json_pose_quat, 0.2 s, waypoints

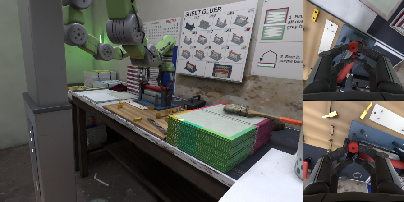R 537 25 1000, 5 2 -100, -35 94 0, 19, tips 18 -17 147, 18 18 146, -18 11 144, -18 -9 144. L 523 228 1000, 2 -4 -100, 89 46 0, 18, tips 18 17 147, 18 -18 147, -18 -7 143, -18 7 143. Base. Camera -251 -766 1185, 63 74 -25, 77 -64 5
{"right": {"position": [0.537, 0.025, 1.000], "rotation": [0.026, -0.179, 0.983, 0.007], "gripper": 0.019, "thumb": [0.018, -0.017, 0.147], "index": [0.018, 0.018, 0.146], "middle": [-0.018, 0.011, 0.144], "ring": [-0.018, -0.009, 0.144]}, "left": {"position": [0.523, 0.228, 1.000], "rotation": [0.020, 0.520, 0.854, -0.013], "gripper": 0.018, "thumb": [0.018, 0.017, 0.147], "index": [0.018, -0.018, 0.147], "middle": [-0.018, -0.007, 0.143], "ring": [-0.018, 0.007, 0.143]}, "base": [0.000, 0.000, 0.000]}

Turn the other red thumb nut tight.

{"right": {"position": [0.536, 0.015, 1.000], "rotation": [0.028, 0.090, 0.996, -0.001], "gripper": 0.004, "thumb": [0.018, -0.009, 0.144], "index": [0.019, 0.004, 0.141], "middle": [-0.018, 0.005, 0.142], "ring": [-0.018, -0.004, 0.142]}, "left": {"position": [0.514, 0.225, 1.000], "rotation": [0.016, 0.729, 0.684, -0.019], "gripper": 0.003, "thumb": [0.018, 0.008, 0.143], "index": [0.018, -0.003, 0.141], "middle": [-0.018, -0.006, 0.142], "ring": [-0.018, 0.006, 0.142]}}
